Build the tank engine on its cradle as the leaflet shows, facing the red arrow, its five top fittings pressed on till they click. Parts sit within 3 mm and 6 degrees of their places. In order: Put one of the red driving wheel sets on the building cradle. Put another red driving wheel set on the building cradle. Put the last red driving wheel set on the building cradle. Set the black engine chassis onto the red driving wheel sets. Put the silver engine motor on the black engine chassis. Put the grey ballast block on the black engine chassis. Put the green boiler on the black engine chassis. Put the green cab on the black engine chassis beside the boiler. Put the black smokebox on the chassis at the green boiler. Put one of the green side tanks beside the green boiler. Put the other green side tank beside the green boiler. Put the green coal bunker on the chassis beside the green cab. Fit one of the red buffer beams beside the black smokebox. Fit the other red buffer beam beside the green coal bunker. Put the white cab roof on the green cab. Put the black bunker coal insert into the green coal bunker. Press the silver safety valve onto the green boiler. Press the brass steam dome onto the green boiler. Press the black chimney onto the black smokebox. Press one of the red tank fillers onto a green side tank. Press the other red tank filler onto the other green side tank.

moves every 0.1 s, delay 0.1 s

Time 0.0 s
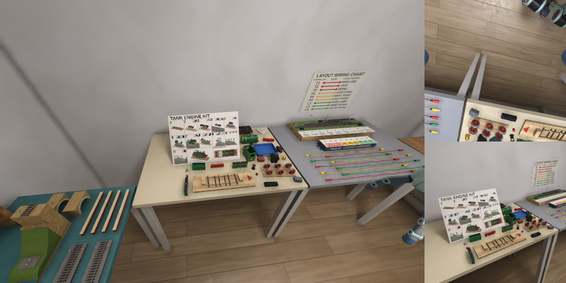C539 R620599298500600500401500515142t500418647i571541647m429541647e559514240

hold
B503500501
B509499504
B519498507
B529497510
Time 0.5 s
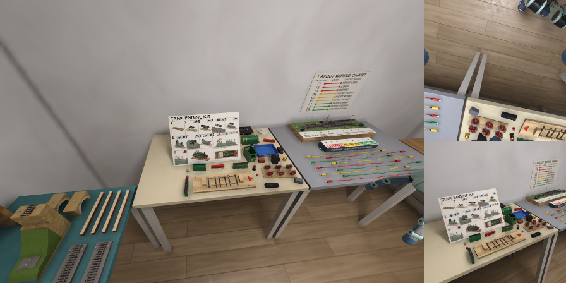C539 R620599299500600500401500515142t500418647i571541647m429541647e559514241

B538497514
B545496517
B552496520
B557495522
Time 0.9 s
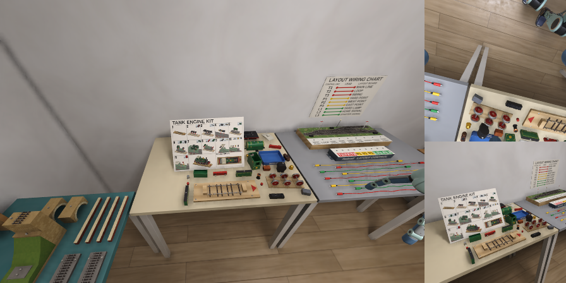C539 R620599298500600500401500515142t500418647i571541647m429541647e559514241

B561495523
B565495524
B568495526
B568495526
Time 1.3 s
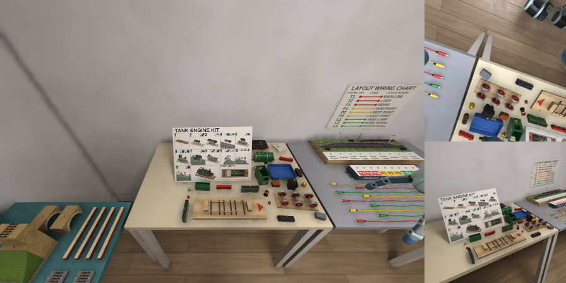C539 R620599298500600500401500515142t500418647i571541647m429541647e558514237

B567495525
B563495524
B560495523
B556496522
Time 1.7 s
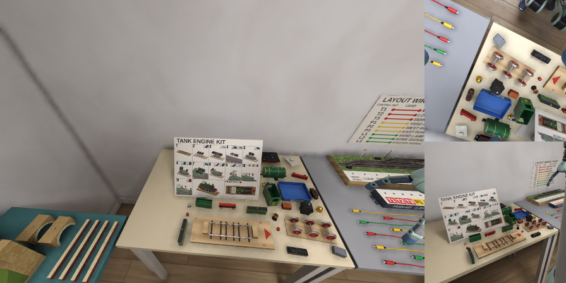C539 R620599298500600500401500515142t500418647i571541647m429541647e559514240

B551496519
B543496516
B534497513
B525498510
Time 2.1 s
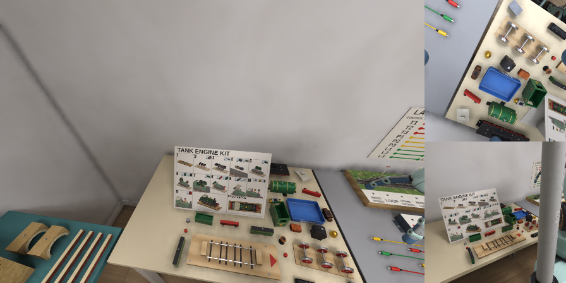C539 R620599298499600499401500515142t500418647i571541647m429541647e559514237

B517498507
B508499503
hold
hold
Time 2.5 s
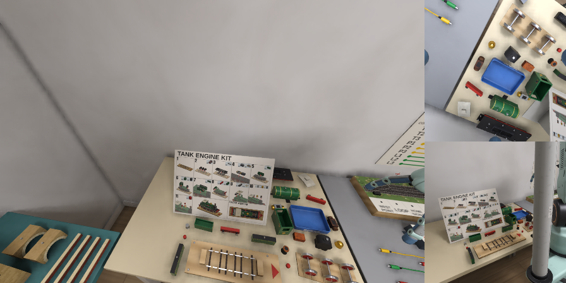C539 R620599298499600500401500515142t500418647i571541647m429541647e559514240

hold
hold
hold
hold
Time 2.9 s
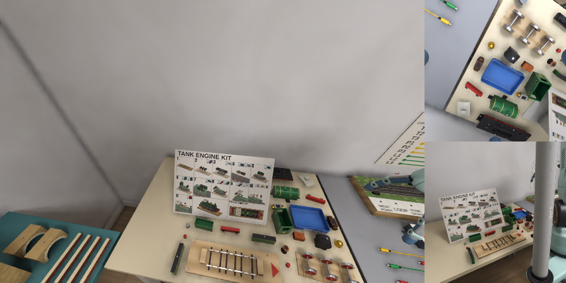C539 R620599298499600500401500515142t500418647i571541647m429541647e559514240

hold
R499507497t500509500i492495500m508495500
R499515494500501500500t500512500i490494500m510494500
R499523491t500511500i491495500m510495500
R498531489500502500500t500508499i491495499m509495499
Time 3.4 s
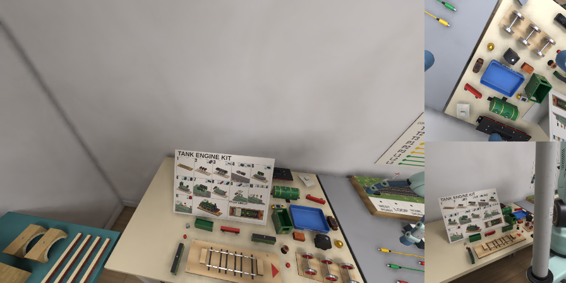C539 R620604297499600500401499516127t500428647i562536647m438536647e559514240

R498539487t500506500i491495500m509495500
R498544486500502500500t500505500i491495500m509494500
R497545486500502499500t500506500i490494500m510494500
R497545486500502499500t500507500i490495500m510494500
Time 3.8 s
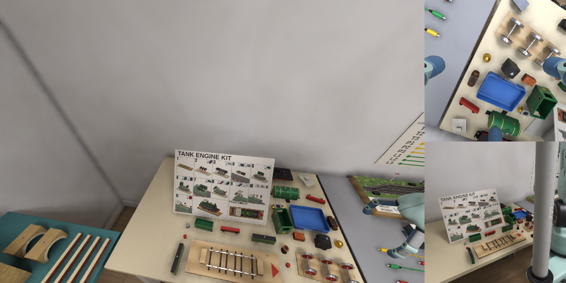C539 R619619291499600500402499519109t500435647i553531647m447530647e561514241

R497546485500502500500t500508500i490494500m510495500
R498546486500502500500t500508500i496498500m504498500
R498542487500502499500t500508500i496498500m504498500
R498538488501502499500t500508500i497498500
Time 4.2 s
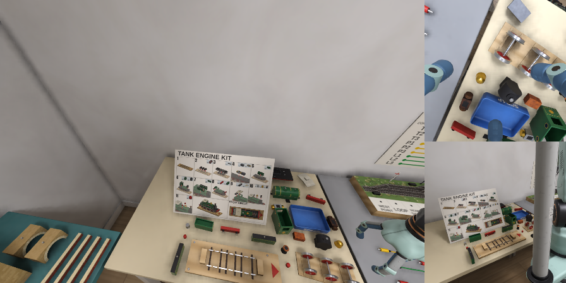C539 R618642284499600499402499522085t500446647i543525647m458524647e569518248

R498532490t500499500i496497499m504497499
R498526492500501500500t500511499i482489496m518490496
R499519495t500505499i495497499m505497499
R500513497t500517498i485492497m515492497
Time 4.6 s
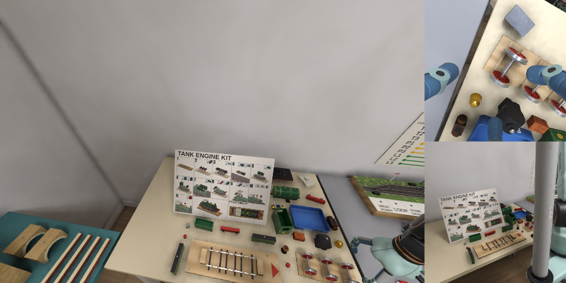C539 R617655280499600500403499524064t500454646i532518645m468518645e575521252

R500507498t500498501i509506502m491505502
Rt500496501
hold
hold
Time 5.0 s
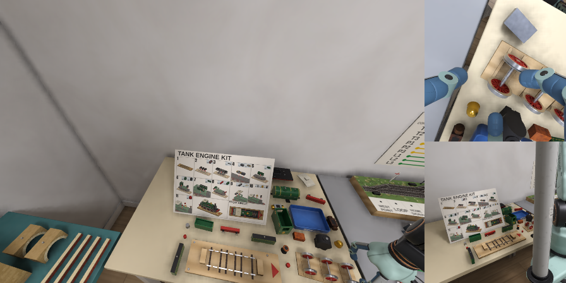C539 R617658280500600500403500524070t500456647i537521647m464521647e576522253

R499505500i502501500
R499512499500501499500
R500518498
R500520498500500500500
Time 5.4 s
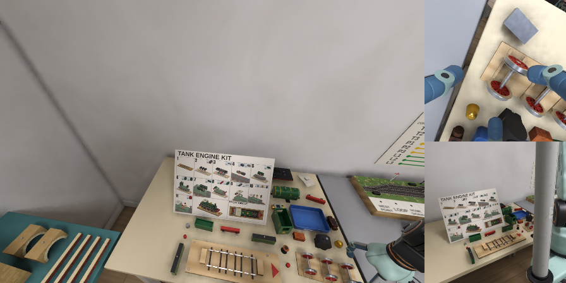C539 R617661279500600500403500525075t500455647i539523647m461523647e579524255

R500518499
R499515500
R500512500
R500508500
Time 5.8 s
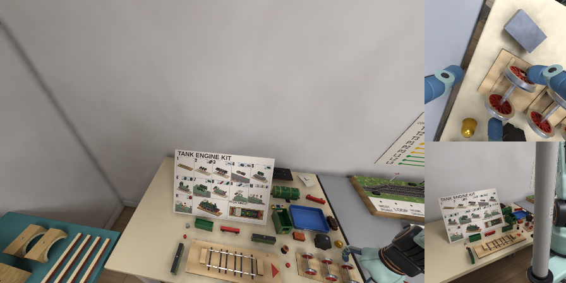C539 R617669279500600500403500525075t500455647i540523647m461523647e583528259

hold
R500501500
hold
R500500500
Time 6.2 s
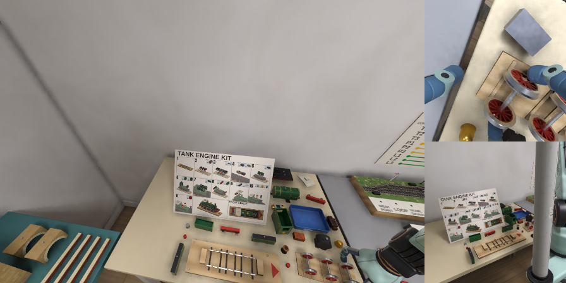C539 R617670279500600500403500525075t500455647i540523647m461523647e584529259

Ri494496500m506496500
hold
Ri494496500m506497500
Ri494497500m506497500
Ri494497500m506497500
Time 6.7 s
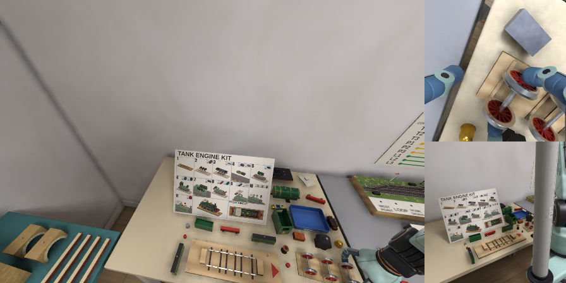C539 R617670279500600500403500525067t500454647i535520647m466519647e584529259

hold
hold
Rm505499499
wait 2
R498493500
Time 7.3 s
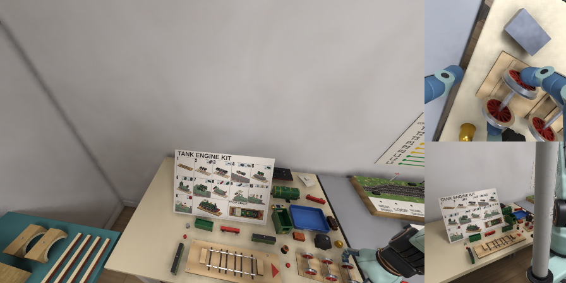C539 R617670279500600500403500525065t500454647i534518647m467518647e584529259

R494483501
R489474501
R484469501
R476473503
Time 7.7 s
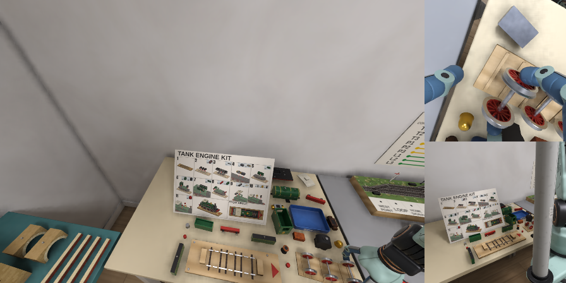C539 R613662279501600500403500525065t500454647i534518648m467518647e575522253

R467481504500499500500
R458490505
R451496506500499501500
R448499507500498501500
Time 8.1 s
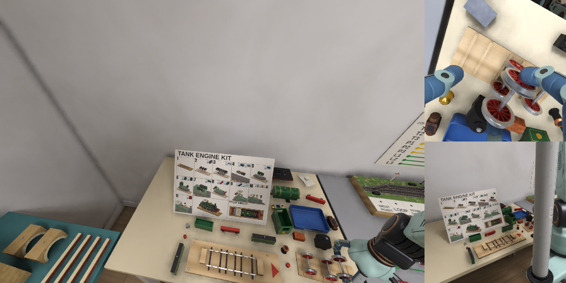C539 R597654281501600500403501524065t500454647i534518648m467518647e563517248

R447500509
R448501513500499501500
R448502517
R448503517501499502500
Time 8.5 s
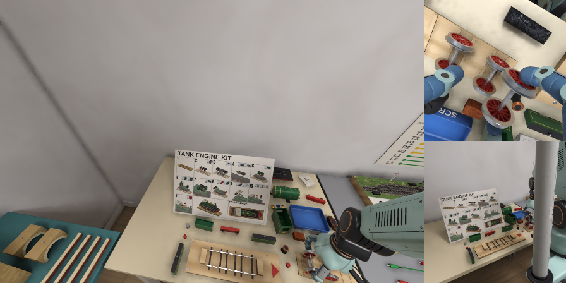C539 R575654286502600500402502522065t500454647i534518648m467518647e555515247

R448504514
R447505510500499501500
R446505506500498501500
R446505501
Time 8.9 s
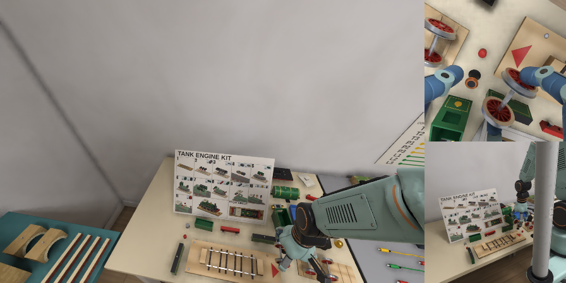C539 R552656291502600500402502520065t500454647i534518648m467518647e549516250

R446505498
R445505497500499502500
R446505498500498502500
R448505501
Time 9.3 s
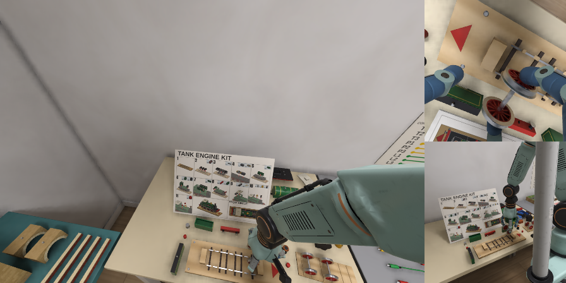C539 R528658290501600500402501518065t500454647i534518648m467518647e542518253

R452505504500499501500
R458505505
R466505504
R476505503500499502500
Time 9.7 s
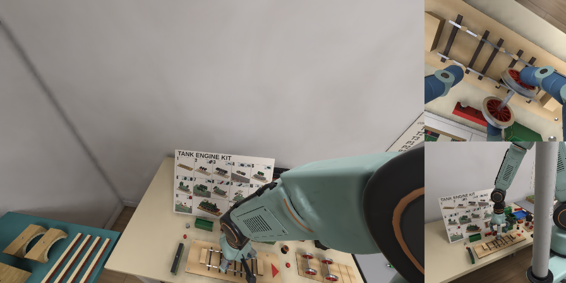C539 R509660291502600501401502517065t500454647i534518648m467518647e533521258

R484505502
R492503501
hold
hold
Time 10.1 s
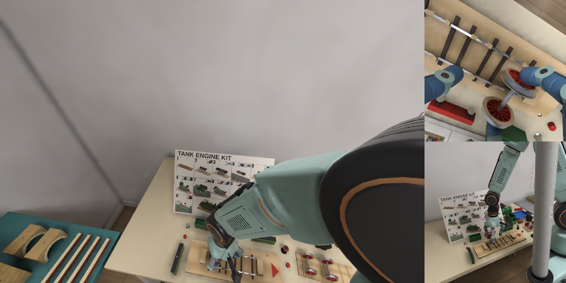C539 R502662291500600500401500516065t500454647i534518648m467518647e531522260

hold
R500501500
R500503499
R499504497
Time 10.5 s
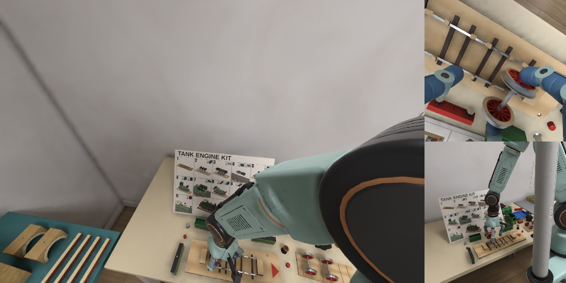C539 R502662291500600501401500516065t500454647i534518648m467518647e530522260

R499504497
R500504497499500500500
R500504498499501501500
R499505499
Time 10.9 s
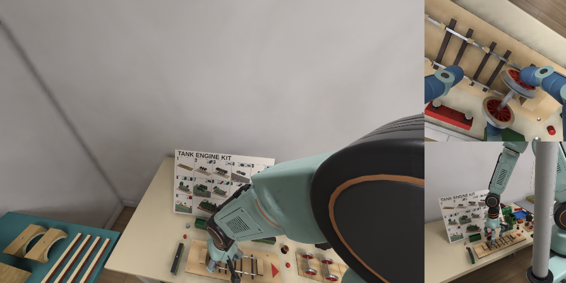C539 R502664290500600500401500516065t500454647i534518648m467518647e530523261

R499505499
R500505500
R500505500
R500504500
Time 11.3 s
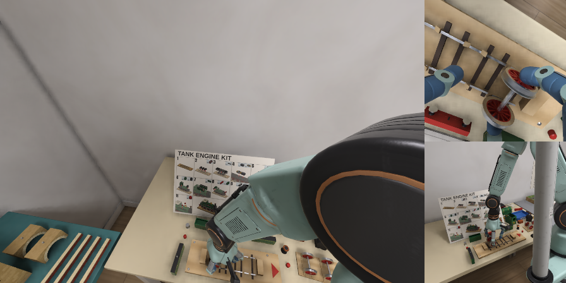C539 R502666290499600500401499517065t500454647i534518648m467518647e528524263

R500503500
hold
hold
hold
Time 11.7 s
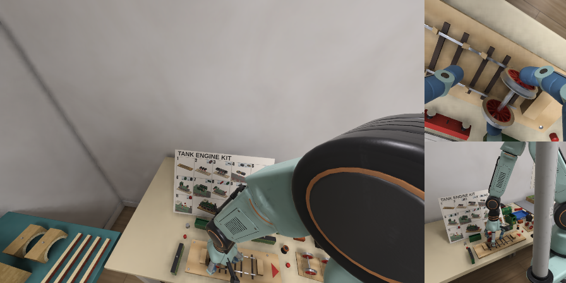C539 R502667290499600500401499517065t500454647i534518647m467518647e528525264

Ri507504500m493504500
hold
Ri508505501m492505501
Ri505504500m495504500
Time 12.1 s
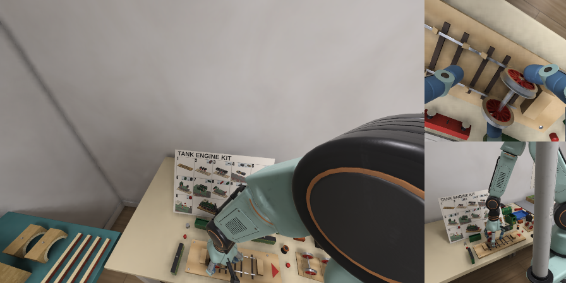C539 R502667290499600500401499517073t500454647i539521648m462521647e528525264

Ri501502499m498502499
Rm500501499
Ri499500499m501500499
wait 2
R504493500
R509485499
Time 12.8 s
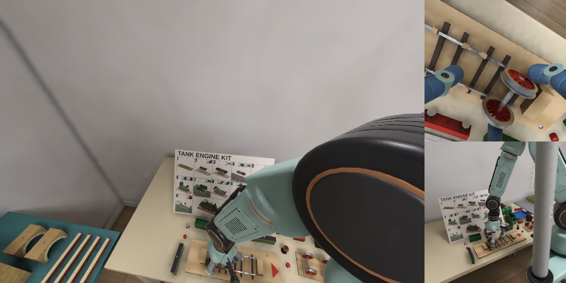C539 R502667290499600500401499517077t500454647i541523647m459523646e528525264

R518480498
R527480497
R538486497500501499500
R547493497
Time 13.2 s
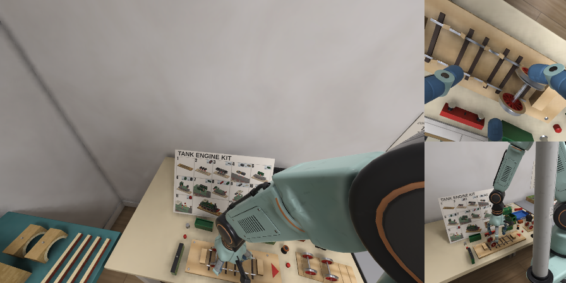C539 R512659289499600500402499517077t500454647i541523647m459523646e538518254

R551497499500501499500
R554499502500502499500
R554499504
R555499505500501499500
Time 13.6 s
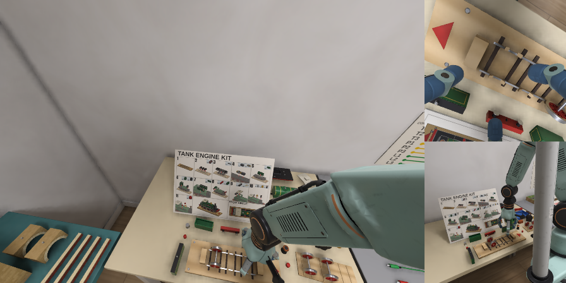C539 R534657289499600500402499520077t500454647i541523647m459523646e547516251

R554499501
R554500497500501498500
R554500493500502498500
R554500490
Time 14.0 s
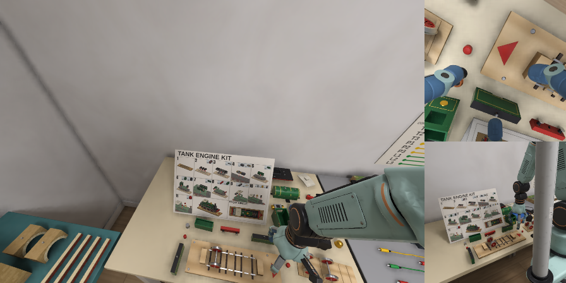C539 R558657289499600500402499521077t500454647i541523647m459523646e553516250

R554500488
R553502487500501498500
R551503490
R549504494499501499500
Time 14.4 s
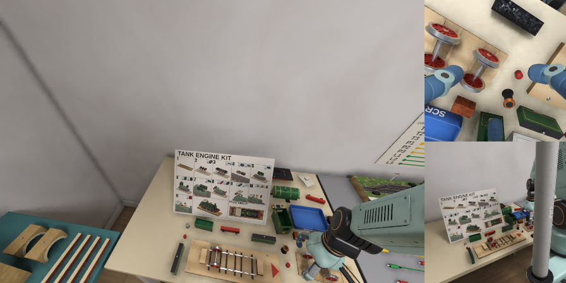C539 R581657284499600501403499523077t500454647i541523647m459523646e561517250

R541505496499501499500
R534506498
R524506499
R516505499500501499500
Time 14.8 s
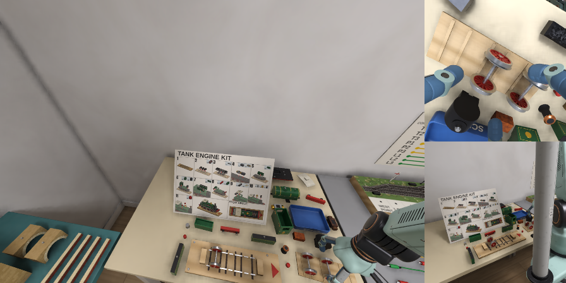C539 R597659283499600500403499524077t500454647i541523647m459523646e567519253

R509503499
hold
hold
hold
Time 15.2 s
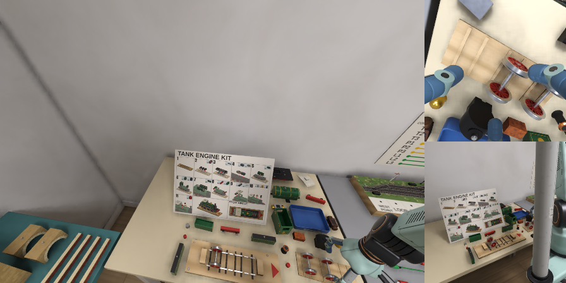C539 R601660283500600500403500524077t500454647i541523647m459523646e570521254

R500505499
R501510498
R502513499
R501515499
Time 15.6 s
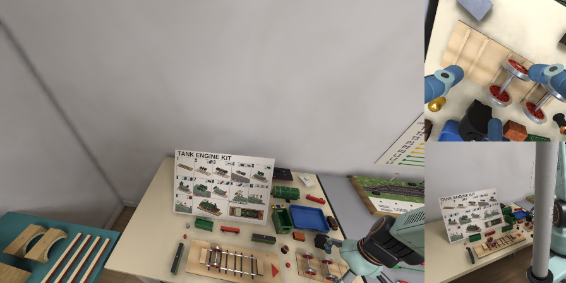C539 R601663282500600500403500524077t500454647i541523647m459523646e572523257

R500515500
R500513500
R500509500
R500506500
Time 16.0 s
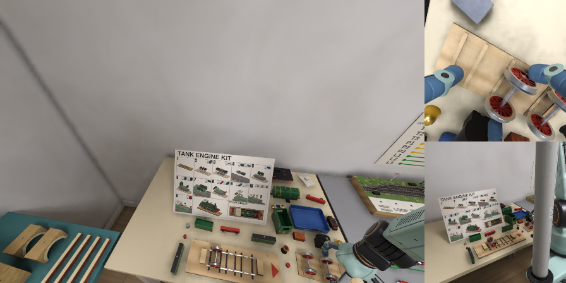C539 R602669282500600500403500524077t500454647i541523647m459523646e575525260

hold
hold
hold
Ri493497500m506497500
hold
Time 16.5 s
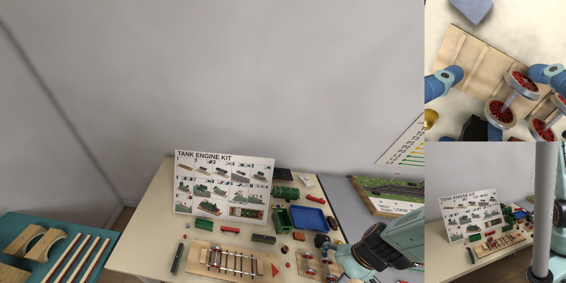C539 R602670282500600500403500524077t500454647i541523647m459523646e576526261

Ri493497500m506497500
Ri494497500m505497500
Ri494496500m505497500
Ri494496500
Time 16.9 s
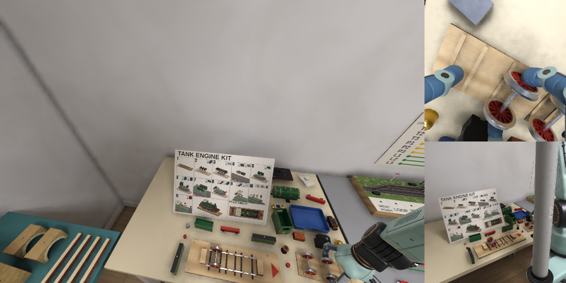C539 R602670282500600500403500524067t500454647i534520647m465520647e576526261

Rm505498500
Rm506498500
Ri495499499
hold
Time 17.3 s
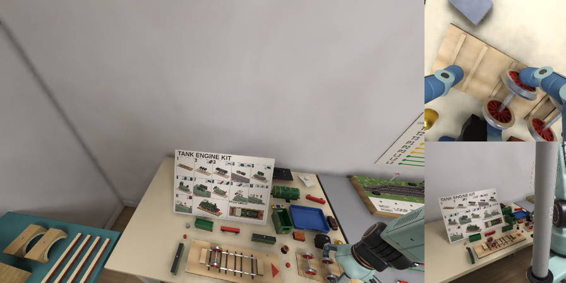C539 R602670282500600500403500524065t500454647i533517647m466519647e576526261

hold
R498493500
R495484500
R490475500
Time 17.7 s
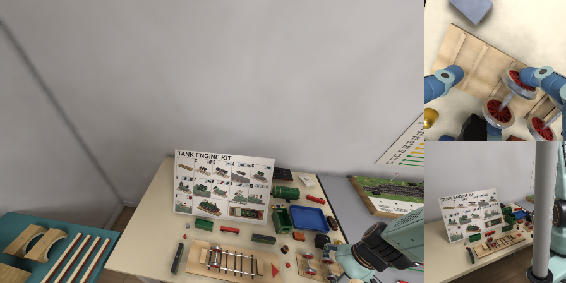C539 R601668282500600500403500524065t500454647i533517647m466518648e573524258

R485470501499499500500
R478473502
R470480502500499500500
R461489504
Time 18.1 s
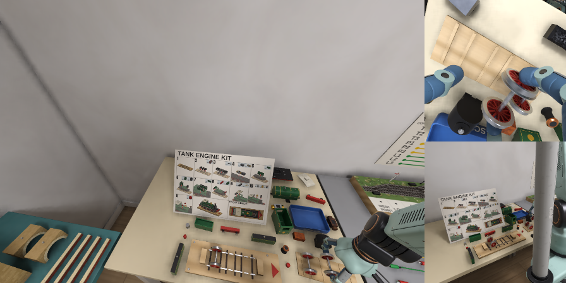C539 R593656283501600500403501523065t500454647i533517647m466518648e562517249

R454496507
R451500511501499501500
R451503515501498501500
R450504515
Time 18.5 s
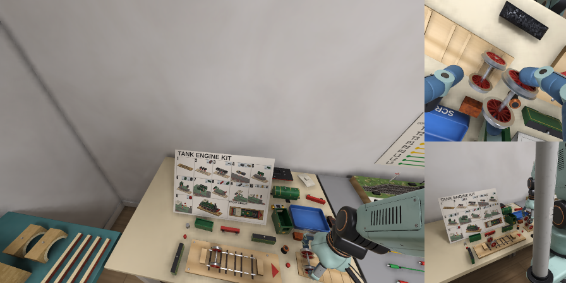C539 R573655286501600501402501522065t500454647i533517647m466518648e555515247

R449505513500499501500
R448506509
R448506505501499502500
R448506501501499502500
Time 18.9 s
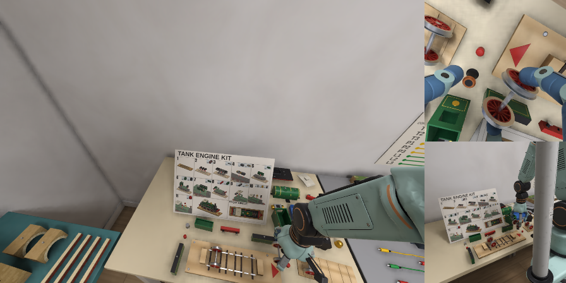C539 R551657291502600501402502521065t500454647i533517647m466518648e549516251

R449506497
R450507494500499501500
R455508492500498501500
R462508493
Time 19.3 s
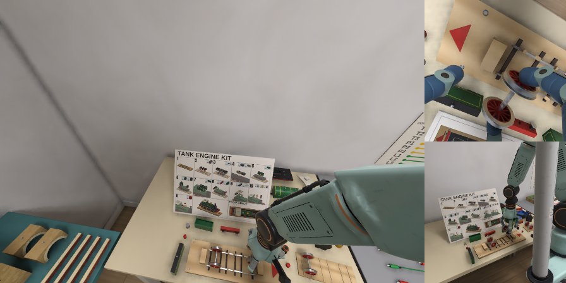C539 R531659290502600501402502519065t500454647i533517647m466518648e544517253

R470508495
R478508498
R485506499500499501500
R492503499
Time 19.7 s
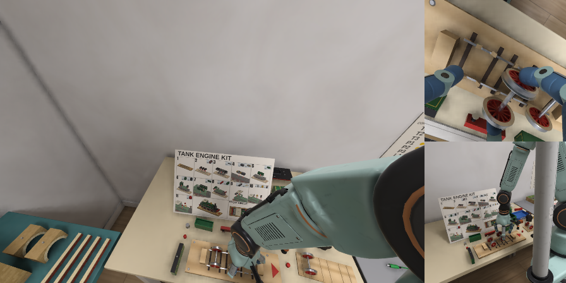C539 R517663287502600501402501518065t500454647i533517647m466518648e536520258

hold
R500501500500500501500
hold
hold
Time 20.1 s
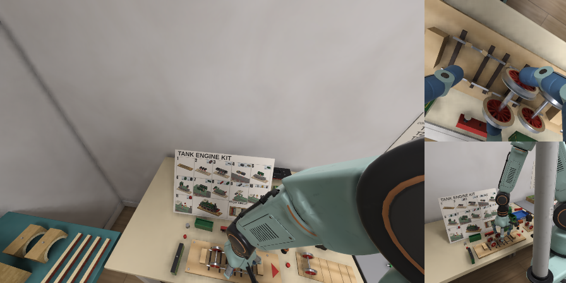C539 R516663287501600502402500517065t500454647i533517647m466518648e536520258

hold
R501501500500500501500
R501503501500499501500
R501505501
